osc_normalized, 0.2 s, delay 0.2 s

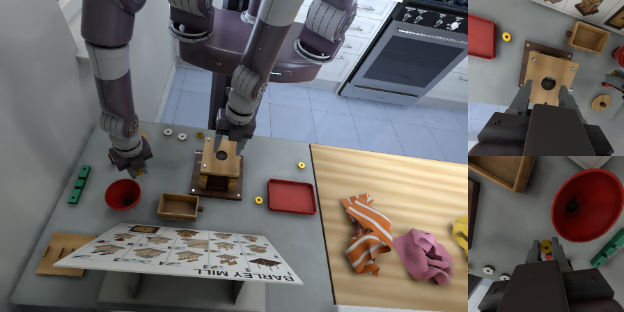R 399 -299 56, 0 0 -100, 62 -78 0, 25. L 353 -43 169, 11 -9 -99, 6 -99 10, 55. Base. Camera 747 -86 716, -56 10 -83, -5 99 15

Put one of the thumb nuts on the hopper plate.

[0.003, 0.179, 0.104, 0.001, 0.002, 0.208, 1.00, 0.001, 0.233, 0.084, -0.065, -0.139, 0.143, -0.16, 0.000, 0.000, 0.000]
